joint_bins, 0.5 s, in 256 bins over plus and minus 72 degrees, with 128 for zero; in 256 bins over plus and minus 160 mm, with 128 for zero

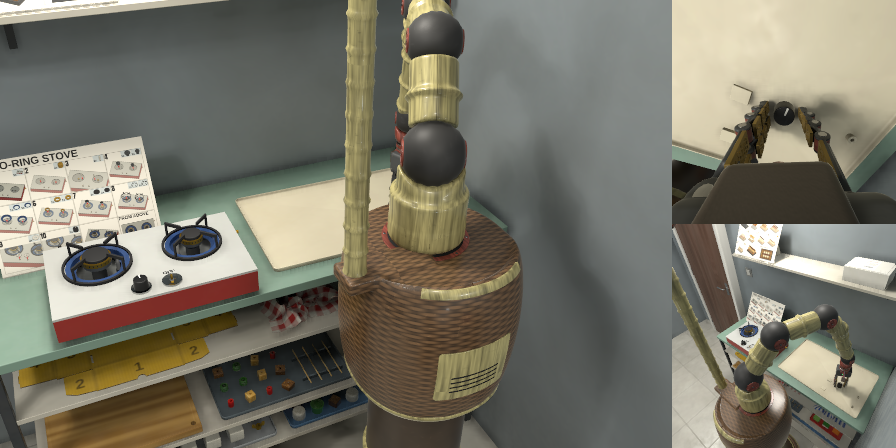R joints 26 38 39 80 1 23 -51, 546 -245 32, 0 1 -100, 42 -91 -1, 47. Torso joints 408. Base. Camera -943 639 1079, 76 -34 -55, -40 -92 1

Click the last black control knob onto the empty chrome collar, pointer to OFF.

128 128 128 128 128 128 128 47 128 128 128 128
